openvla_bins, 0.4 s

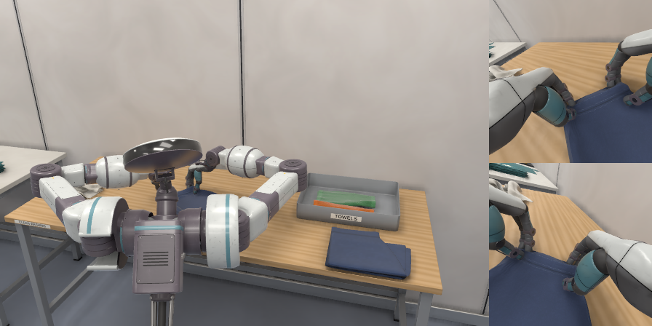R -264 129 2167, -24 93 28, -55 -37 75, 35, tips 22 30 153, 30 86 155, 6 86 154. L -382 160 2102, 25 82 52, 54 33 -77, 5, tips 22 -47 151, 29 -71 154, 6 -74 154. Base. Camera 1799, -2 -92 -40

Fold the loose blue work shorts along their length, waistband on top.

127 128 129 128 128 128 95 128 125 128 128 132 128 128 133 128 128 128 128 128 128 128 0 128 128 128 128 128 128 128 128 128 128 128 128
